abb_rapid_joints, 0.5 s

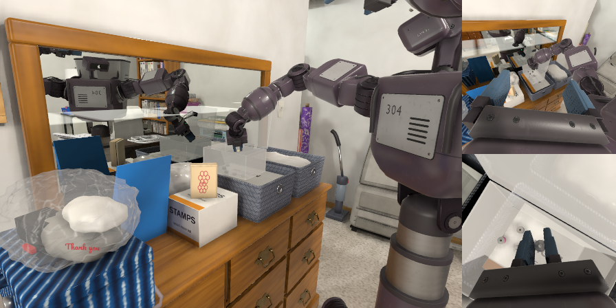R joints 82 91 -112 94 -111 76 118, 467 -661 242, -14 -60 -79, -99 6 13, 19. L joints 85 56 -22 140 82 -48 -138, 307 0 710, 22 -97 -12, -97 -20 -11, 94. Torso joints 315. Camera 610 611 518, -8 -97 -24, -100 8 2
T_ROB_R: MoveAbsJ [82.1,91.3,-112.1,94.1,-110.8,75.9,117.8], vmax, fine, tool0;
T_ROB_R: g_MoveTo 19.1;
T_ROB_L: MoveAbsJ [85.3,56.1,-22.1,139.7,82.1,-47.9,-138.4], vmax, fine, tool0;
T_ROB_L: g_MoveTo 94.0;
Set_torso [315.0];

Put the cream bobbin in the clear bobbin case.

T_ROB_R: MoveAbsJ [75.0,85.7,-112.5,90.0,-112.3,70.0,122.3], vmax, fine, tool0;
T_ROB_R: g_MoveTo 0.0;
